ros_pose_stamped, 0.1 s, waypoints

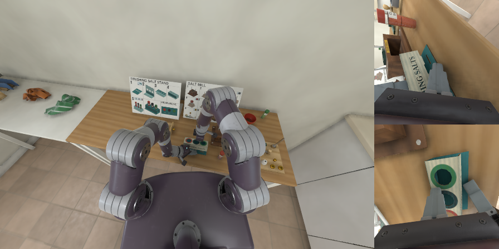R 422 -106 64, 5 1 -100, -97 23 -4, 0. L 347 -71 15, 16 -79 -60, -15 58 -80, 0. Base. Camera 11 -2 853, 57 -2 -82, -4 -100 0
right_pose: {position: {x: 0.4222, y: -0.1057, z: 0.0644}, orientation: {x: -0.620, y: 0.784, z: -0.010, w: 0.023}}
right_gripper: {position: 0.0000}
left_pose: {position: {x: 0.3469, y: -0.0709, z: 0.0150}, orientation: {x: -0.103, y: 0.888, z: -0.446, w: 0.036}}
left_gripper: {position: 0.0000}
base: {forward: 0.0000, left: 0.0000, turn_left: 0.000}

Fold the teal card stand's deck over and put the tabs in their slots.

right_pose: {position: {x: 0.4229, y: -0.1055, z: 0.0629}, orientation: {x: -0.621, y: 0.784, z: -0.009, w: 0.020}}
right_gripper: {position: 0.0005}
left_pose: {position: {x: 0.3468, y: -0.0710, z: 0.0070}, orientation: {x: -0.102, y: 0.894, z: -0.435, w: 0.030}}
left_gripper: {position: 0.0005}
base: {forward: 0.0004, left: 0.0006, turn_left: 0.000}
